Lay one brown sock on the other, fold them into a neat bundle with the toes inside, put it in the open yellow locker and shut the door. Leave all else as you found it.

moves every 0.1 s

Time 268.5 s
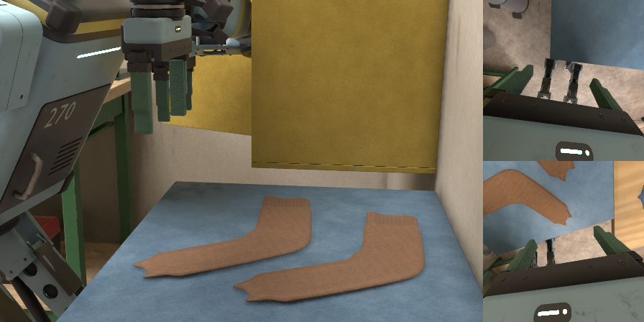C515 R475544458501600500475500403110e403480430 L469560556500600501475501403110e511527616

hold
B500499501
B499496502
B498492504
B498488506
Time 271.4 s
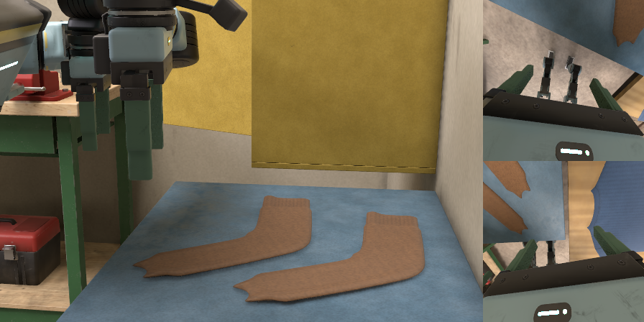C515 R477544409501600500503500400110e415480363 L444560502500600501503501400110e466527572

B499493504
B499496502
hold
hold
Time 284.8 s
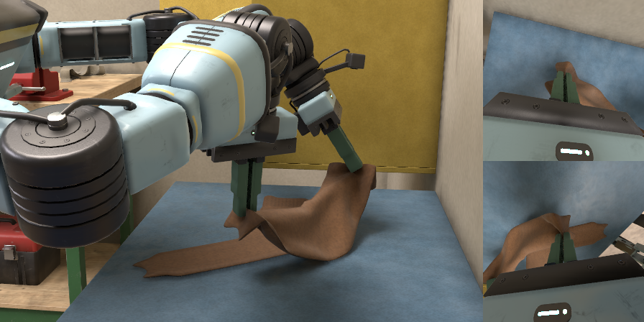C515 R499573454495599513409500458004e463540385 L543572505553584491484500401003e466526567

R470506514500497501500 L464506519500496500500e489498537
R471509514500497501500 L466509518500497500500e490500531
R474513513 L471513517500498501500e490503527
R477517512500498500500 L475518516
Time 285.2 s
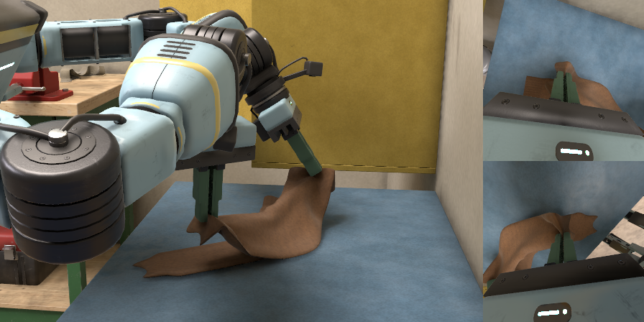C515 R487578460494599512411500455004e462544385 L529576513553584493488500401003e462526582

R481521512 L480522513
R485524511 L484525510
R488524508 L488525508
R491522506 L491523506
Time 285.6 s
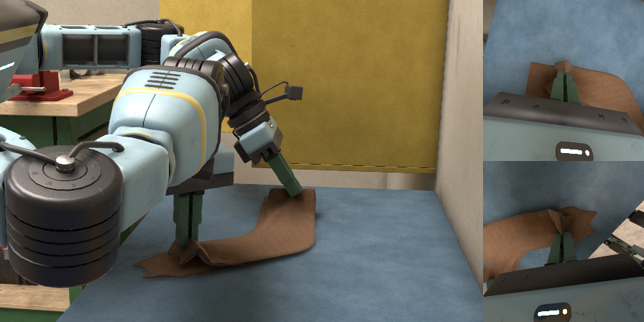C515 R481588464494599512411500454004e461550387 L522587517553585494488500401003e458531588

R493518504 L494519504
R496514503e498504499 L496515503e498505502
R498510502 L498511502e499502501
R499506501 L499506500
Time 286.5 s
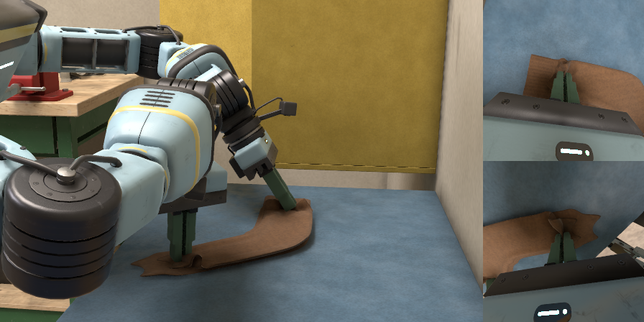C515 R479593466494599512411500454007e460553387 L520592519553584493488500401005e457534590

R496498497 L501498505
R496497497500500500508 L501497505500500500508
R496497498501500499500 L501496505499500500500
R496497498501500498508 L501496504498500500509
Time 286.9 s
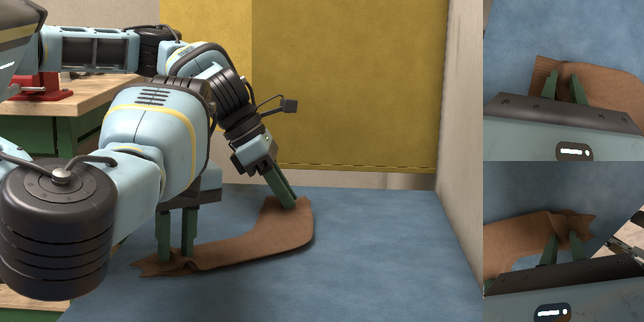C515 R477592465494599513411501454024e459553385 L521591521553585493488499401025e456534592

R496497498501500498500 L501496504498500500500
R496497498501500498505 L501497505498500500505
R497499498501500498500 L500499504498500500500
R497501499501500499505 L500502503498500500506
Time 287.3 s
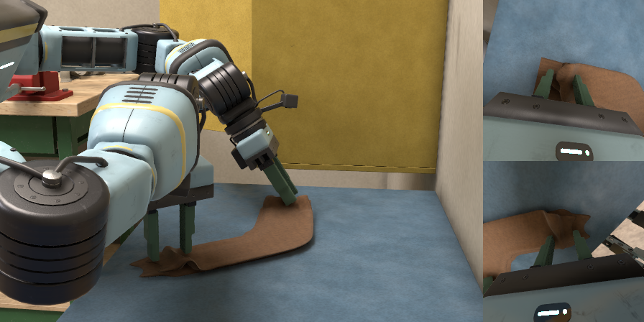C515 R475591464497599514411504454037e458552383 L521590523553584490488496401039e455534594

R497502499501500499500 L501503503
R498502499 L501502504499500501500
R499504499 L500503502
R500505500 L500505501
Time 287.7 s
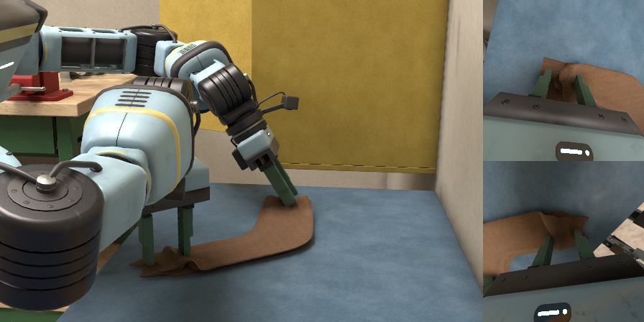C515 R474593463498599515411505454042e457553382 L521591524552585489488494401045e454535596

R500506500 L500506500
R500505500500500500497 L500506499500500500496
R501503500
R502504501500500499497 L500503499500500500494
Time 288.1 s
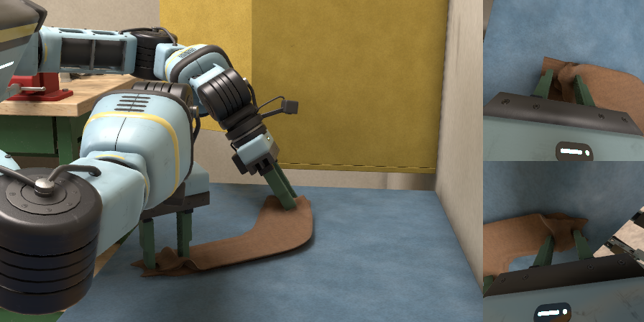C515 R474594463498599515411505454039e457554382 L521593524552584489488494401041e454536595

L500503499
R502503501500500500494 L500503498499500500494
R503503501501500499500 L500503497
R503503501501500499494 L500503498499500501494
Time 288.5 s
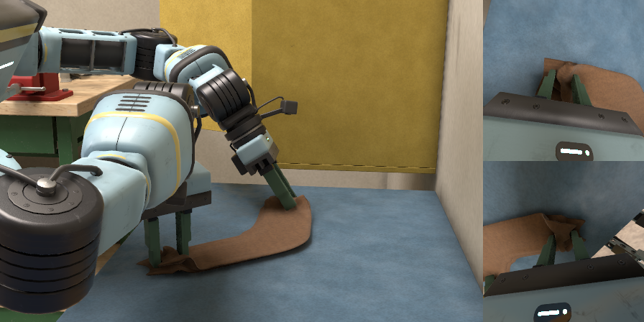C515 R475594464500599516411507454030e457554382 L521593523553584488488493401032e454536595

R502503501501500499500 L499503497
R503503501501500499496 L500503498499500501495
R503503501501500499500 L500503497
R503503501501500498495 L500503497499500500495
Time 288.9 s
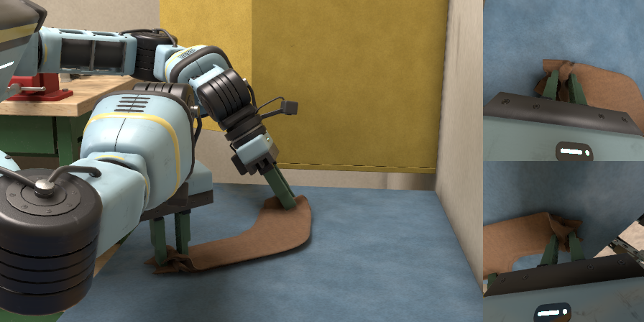C515 R476594464501599517411509454021e457554382 L521593522552584486488491401021e454537595

R503503502 L500503497498500500500
R503503502501500498495 L500503498498500501495
R503504501501500498500 L500503498498500501500
R502503501501500497497 L500503498497500501496
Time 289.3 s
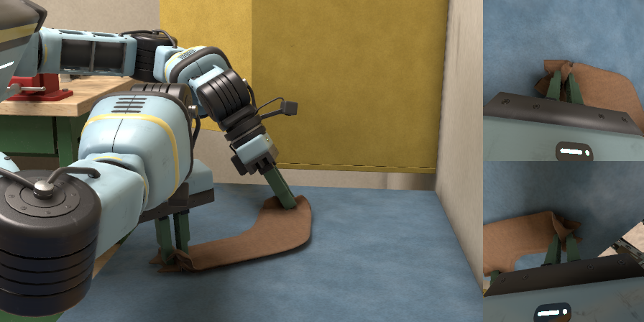C515 R477594465504598518412512454011e457554382 L521593520552584483488488401013e454537595

R502503501502500497500 L500503497497500501500
R502503501502500497497 L500503497497500501497e499499502
R503504501 L499503497
R503503501 L499503498499500501500
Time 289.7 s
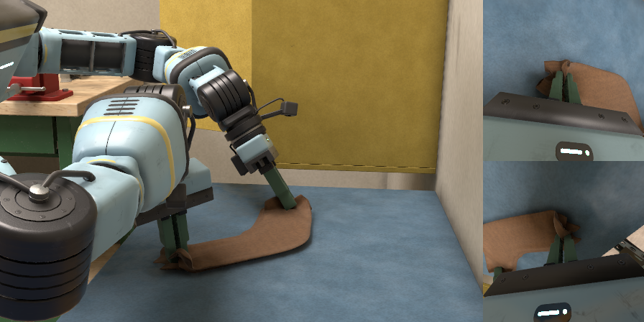C515 R478594465509598520413517454005e456555381 L520593520552583480488484402007e453537596

R503503501 L500503497
R502503501
R501503501500500500490 L500503498
hold
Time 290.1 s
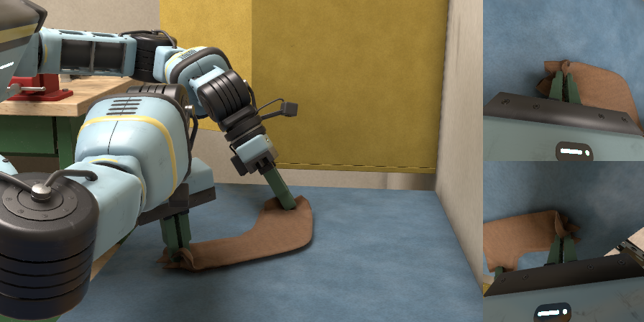C515 R479594466509598520413517455004e456555381 L520593519552583479488483402007e454537596

R501503500
hold
hold
R502498501500499500500
R504492503500497499500
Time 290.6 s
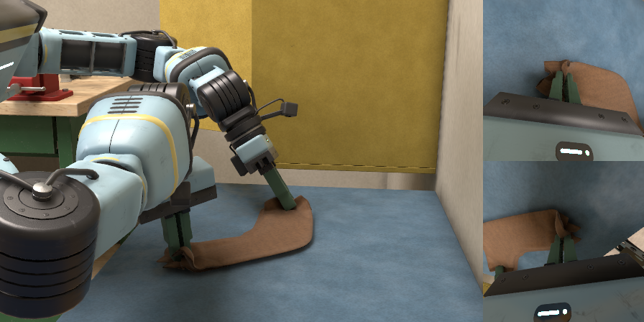C515 R480593466509598520413517454004e457554381 L520593519552583479488483402007e454537596

R508484507501494499500
R513478511501491499500
R519478516501490499500e514485516
R523482520501490499500
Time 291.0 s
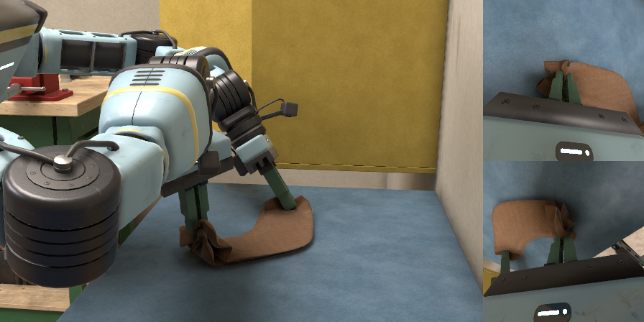C515 R486584472507597523420519443004e461550386 L520593519552583479488483402007e454537596

R526487522501490499500
R528492523501490498500
R529498524501490498500
R529504524501490499500
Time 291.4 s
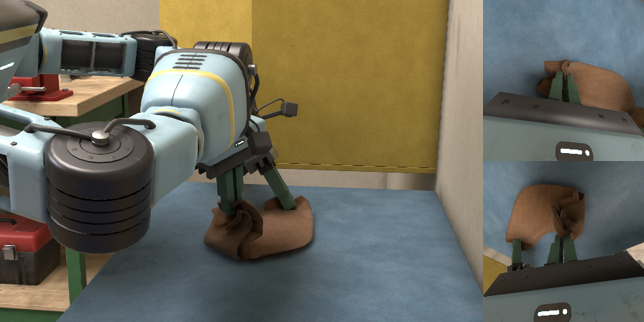C515 R498581482505597525430521431004e467547398 L520593519552583479488483402007e454537596

R527510523501490499500
R523515520501490498500
R517517514501491498500
R512517509501492499500
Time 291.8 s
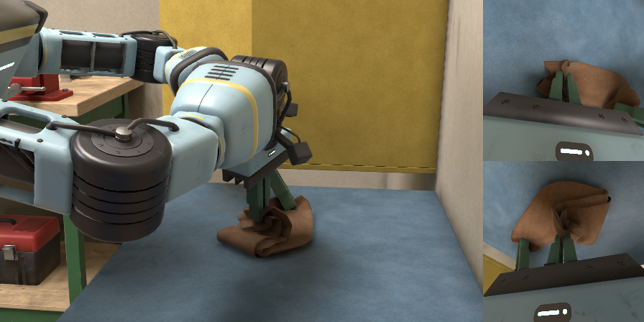C515 R508588489502596527441523422004e469548408 L520593519552583479488483402007e454537596

R507514505501494499500
R503509503501497499500
R501504501
hold
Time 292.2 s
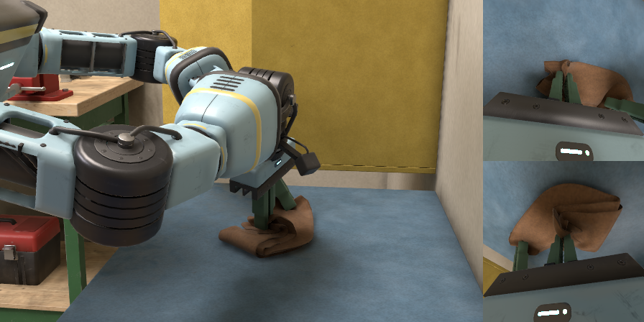C515 R509591491502596528445524420004e469550410 L520593519552583479488483402007e454537596

hold
R501501501500499500510
R503500503500499500513
R503500504
R503500504500500500508
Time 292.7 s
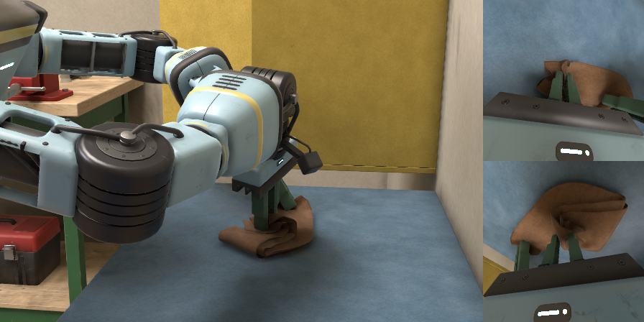C515 R510591492502596528446524420017e469550411 L520593519552583479488483402007e454537596

R502500504
R502499503
R501496500
R500492498e501493498
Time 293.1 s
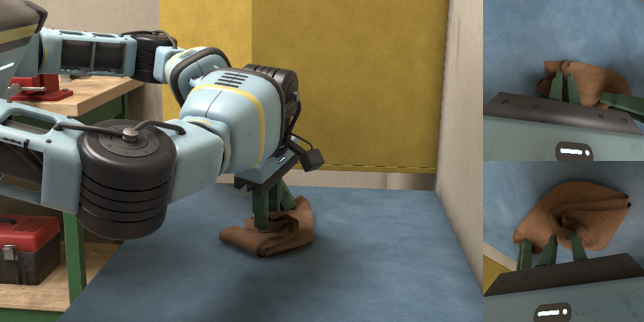C515 R510590493502596528446524420025e470549413 L520593519552583479488483402007e454537596

R498485495e502489495
R496479492499500500503
R492478484498500501500
R489478476498500502500 L500502499
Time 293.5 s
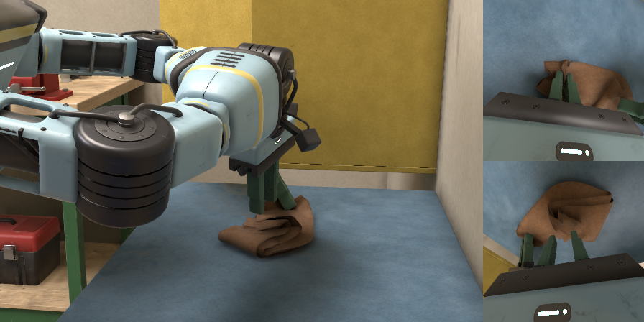C515 R508581489502596526446523419028e470545409 L520593519552583479488483402007e454537596

R485482467497500503500 L499497498500501500500
R482487460496499503500 L498489495501503500500
R480489456495499503500 L497477490502506500500
R479490454495499503500 L494469484503509500500
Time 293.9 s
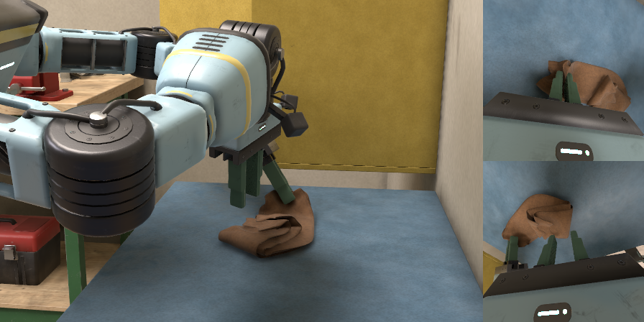C515 R500575472498598521445517418028e467542395 L520588516550583478483484403006e454535595

R479491454495499504500e486492465 L491470477504509499500
R479491454495499504500 L489474471504509499500
R479491453494499504500 L488479466503510499500e511484481
R480491454494499504500e481483466 L487485463503510499500
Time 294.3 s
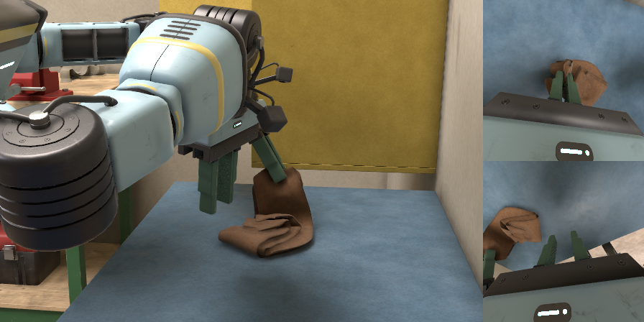C515 R491570451493599514446508416028e460539380 L515576504548584475469490406006e458527588

R482492459495499503500e481481470 L485494462504510499500
R484493466496499503500e482489475 L486502462503510499500
R489495476e487493484 L487510466503510499500
R494497486498499502500e492493490 L489516471503510498500
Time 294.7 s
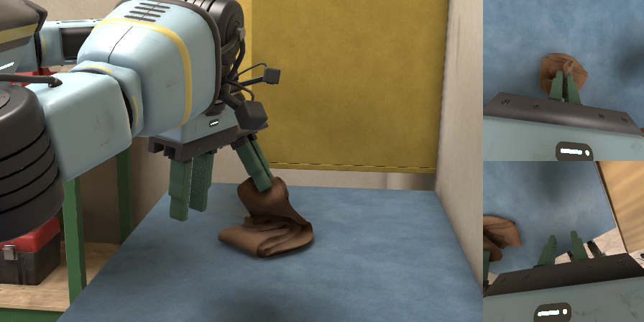C515 R484567437489599508447501415028e452533368 L509576488546585472455495411006e463526577

R497499494 L492520478502509498500
L494522486502507499500
L497516492502505499500
L498510495501504499500
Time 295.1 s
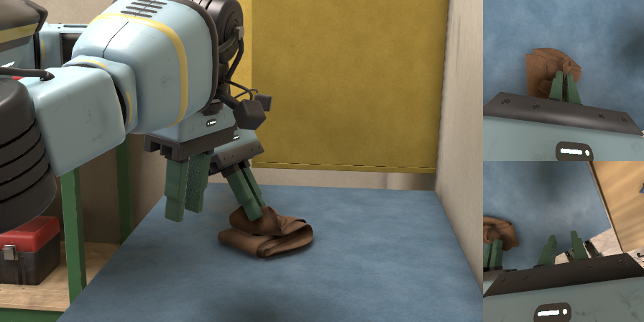C515 R483567435488599507447500415028e451532368 L506584481544585470445500417006e465530571

L499505498
hold
hold
hold
L499500499500500500503
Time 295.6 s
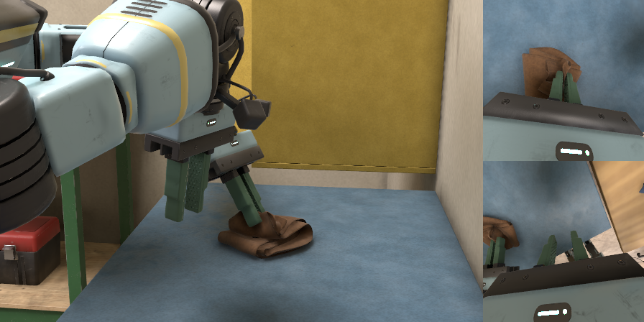C515 R483567435488599507447500415028e451532368 L506586480544584470444500417006e465531571

L498499498500500500511
L498499497
L498499496500500500509
L498499496
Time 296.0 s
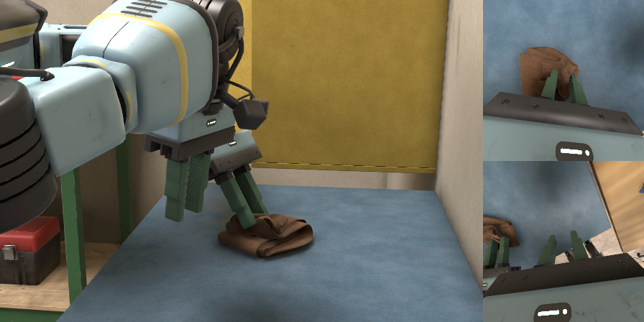C515 R483567435488599507447500415028e451532368 L505585479544584470444500417026e465531570

L498499497
L498495498
L499490499
L500483500500499500500
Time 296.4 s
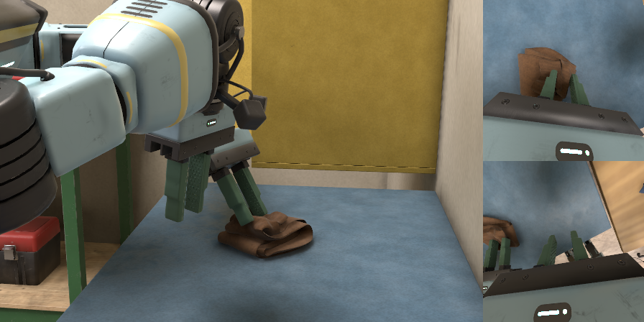C515 R483567435488599507447500415028e451532368 L504583478544584470444500417026e466530569

L501479501500498500505
L501479501500495500500
L502482502500491501504e501486494
L503489502500487501500e502489490
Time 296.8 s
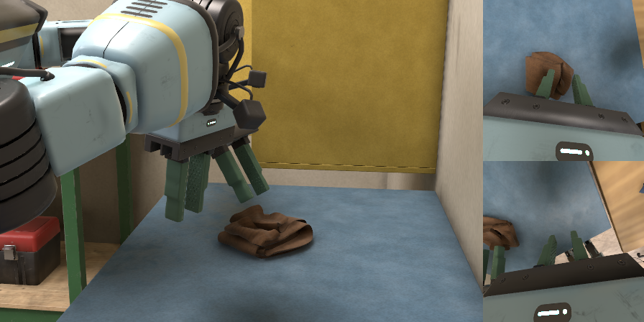C515 R483567435488599507447500415028e451532368 L505574478546585473450500413035e466524568

L504496504500483501504e502494489
L504499504500482501500
L504499504500482501505
L503500504500482501500
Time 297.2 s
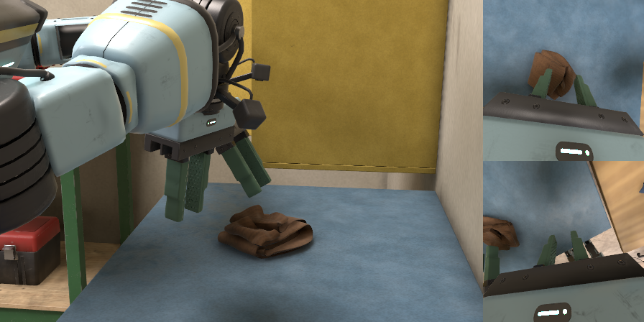C515 R483567435488599507447500415028e451532368 L507573480550585486475499403044e467523563

L503499504500482501505
L503500504500482501500
L503500504500482501504
L503500504500482500500e501496486
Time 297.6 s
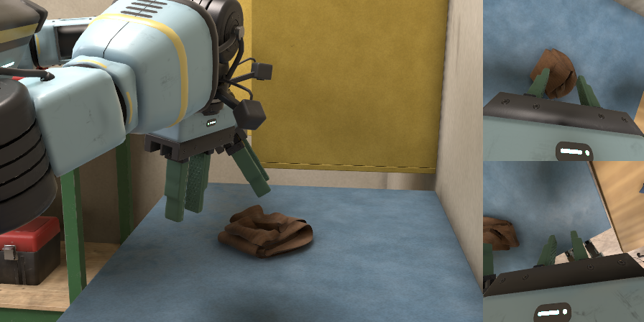C515 R483567435488599507447500415028e451532368 L508572482551586500503499400053e467523557

L502500505500482500505
L502499504500482501500
L502499504500482501504
L502500504500482501500
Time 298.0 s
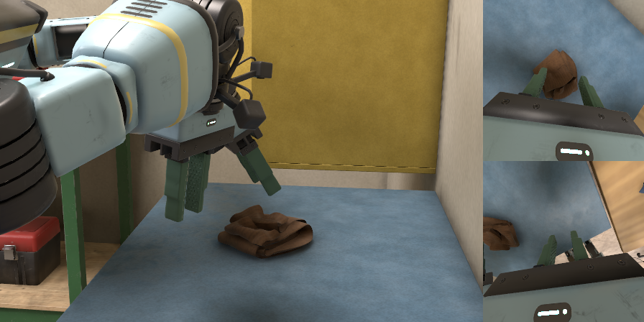C515 R483567435488599507447500415028e451532368 L509572484548587514531499405062e468522551

L502500504500481501505
L502500504500482501500
L502500504500482501504e499498487
L502500504500482501500
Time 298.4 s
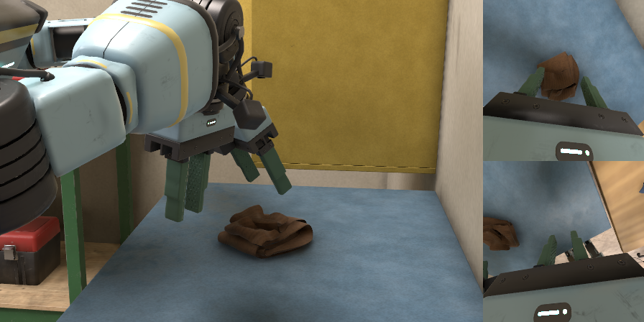C515 R483567435488599507447500415028e451532368 L510572486541587527556499417071e467523545

L501499503500482500504
L500500503500484501500e499497487
L501500503500486501500e498492490
L501499502500491500500
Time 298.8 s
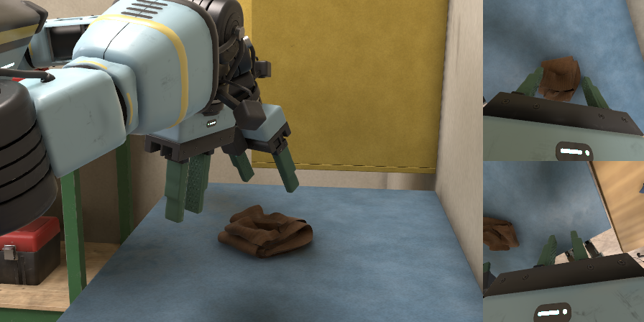C515 R483567435488599507447500415028e451532368 L510572487532588536575500434075e467521539

L500499501500495500500
L500500501500497500500
L500500500
hold
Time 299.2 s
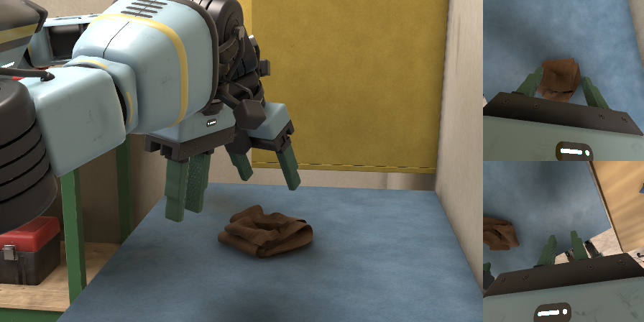C515 R483567435488599507447500415028e451532368 L510572487530588538579500438075e467521538

hold
L500506500
L500513500
L501521500
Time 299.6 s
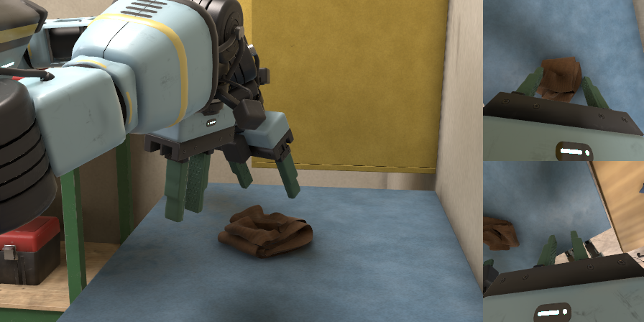C515 R483567435488599507447500415028e451532368 L510576487530588538578500438075e467523538

L501525500499500501500e501511499
L500525500e500510501
L500523500499500501500
L500521500
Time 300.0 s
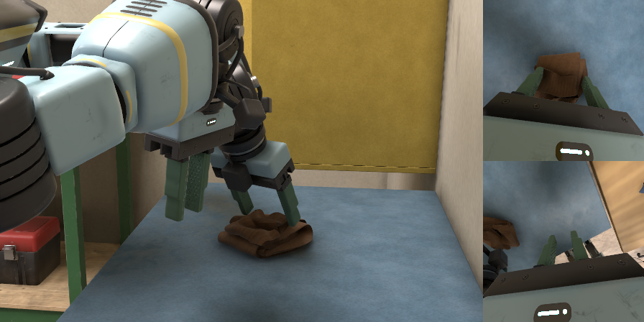C515 R483567435488599507447500415028e451532368 L510587487528589537579500438075e467528538

L500519500499500501500
L500513500
L500509500499500500500
hold
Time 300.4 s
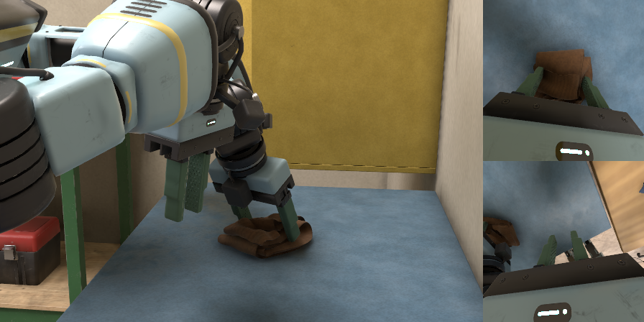C515 R483567435488599507447500415028e451532368 L510591487528589536579500438075e467531538

hold
hold
hold
L500503500499500499488
L500503500500500499475
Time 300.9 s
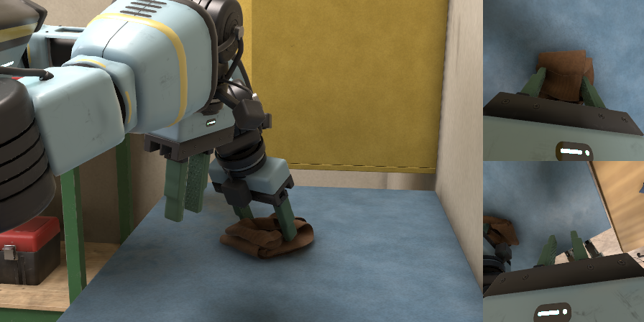C515 R483567435488599507447500415028e451532368 L510591487528589536579500438059e467532538

hold
L501502500501500499490
L501502500501500498490
L501502500500500498490
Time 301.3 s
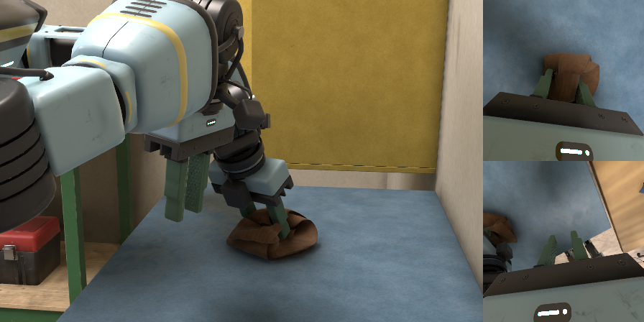C515 R483567435488599507447500415028e451532368 L510591487529588538579500438035e467531537

L500502500500500499490
L501502500501500499490
L501502500501500499490
L500501500501500499490
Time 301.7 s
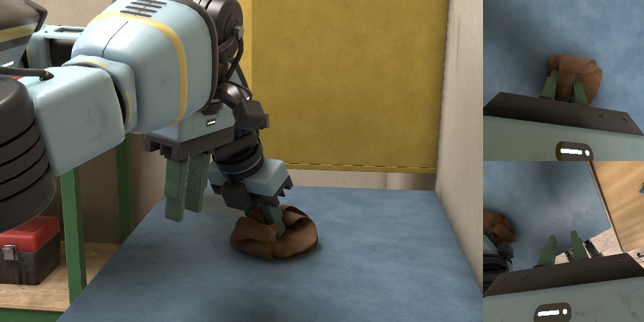C515 R483567435488599507447500415028e451532368 L510591487531587539579500438019e467531537

L500501500501500499490
L500501500501500499491
L500498500500500499491
L501494500500500500492
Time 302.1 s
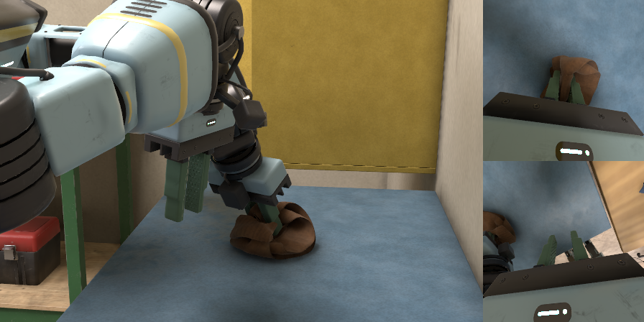C515 R483567435488599507447500415028e451532368 L510590487532586540579500438015e467531536

L501488500499500501492
L500480500499500501493e501487502
L500473501e500482504
L500469500499500501500e500483502
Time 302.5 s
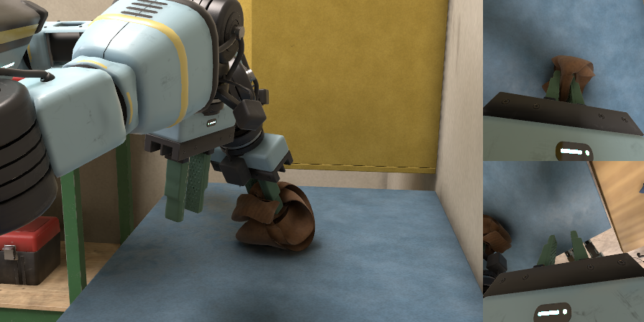C515 R483567435488599507447500415028e451532368 L510580487531587539579500438014e467526537

L500471500e499483503
L500477501e499487502
L500484500499500500500
L500491500
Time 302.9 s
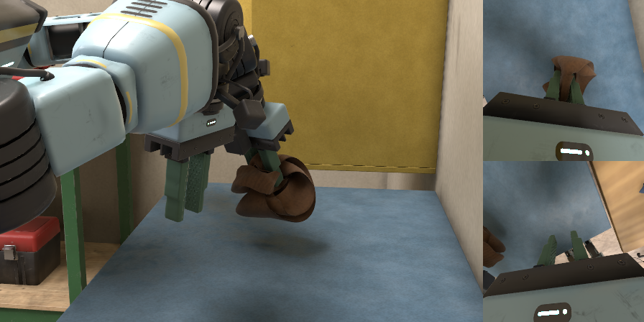C515 R483567435488599507447500415028e451532368 L510571487530588537579500438014e467520538

L500496500
hold
hold
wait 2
L498499504500502500500
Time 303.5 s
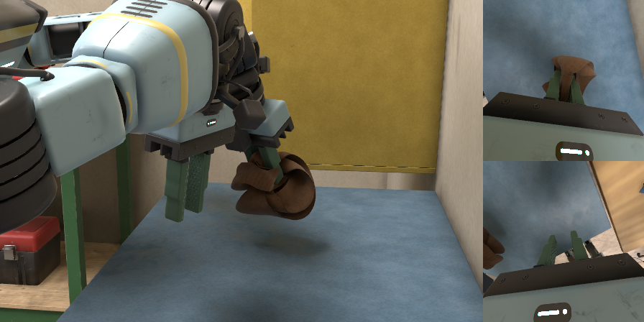C515 R483567435488599507447500415028e451532368 L510571487530588538579500438014e467520538

L495499511500504500500e501491515
L490499521500506500500e500485530
L485499530500509501500e500488540
R500500500 L482498538500512501500e497491552
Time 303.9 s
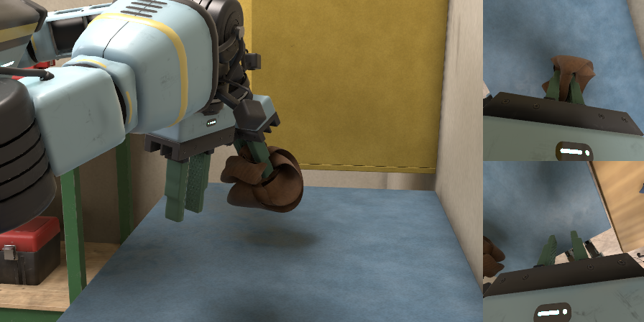C515 R483567435488599507447500415028e451532368 L506570496534588534572500431014e467515550

L480498543500514501500
L479496545500514500500
L478498545500514500500
L478498545501515501500e479496557
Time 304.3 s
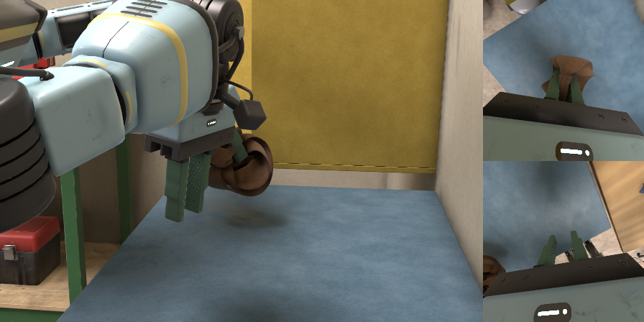C515 R483567435488599507447500415028e451532368 L497569515541588526556499417014e462513576

L478498545501515501500e474496556
L478497545501514500500e469499556
L479497544500514500500e463502556
L482498545500514500500e458510553
